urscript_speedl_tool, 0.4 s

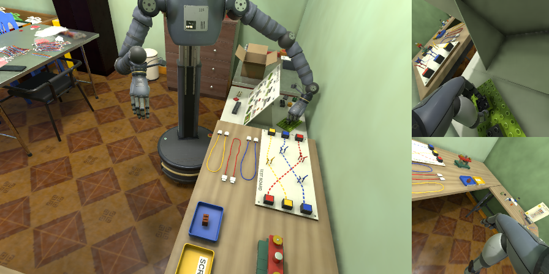R -225 584 822, 0 100 0, 18 0 -98, 96, tips 15 -12 123, 21 106 124, 4 106 125, -13 107 122, -28 104 102. L 573 813 1093, 4 100 6, 73 -7 68, 15, tips 15 -26 124, 15 -67 125, 7 -45 63, -11 -42 56, -22 -42 51. Base. Camera 845, 4 67 74, 100 -7 0

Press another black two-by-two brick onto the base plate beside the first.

speedl(in_tool([0.000, 0.000, 0.000, 0.00, 0.00, 0.00]), a=5) # right
rq_move(0) # right
set_thumb([0.000, 0.000, 0.000]) # right
set_index([0.000, 0.000, 0.000]) # right
set_middle([0.000, 0.000, 0.000]) # right
set_ring([0.000, 0.000, 0.000]) # right
set_little([0.000, 0.000, 0.000]) # right
speedl(in_tool([-0.003, -0.002, 0.010, 0.00, 0.00, 0.00]), a=5) # left
rq_move(255) # left
set_thumb([0.000, 0.000, 0.000]) # left
set_index([0.000, 0.000, 0.000]) # left
set_middle([0.000, 0.000, 0.000]) # left
set_ring([0.000, 0.000, 0.000]) # left
set_little([0.000, 0.000, 0.000]) # left
set_base([0.000, 0.000, 0.000])
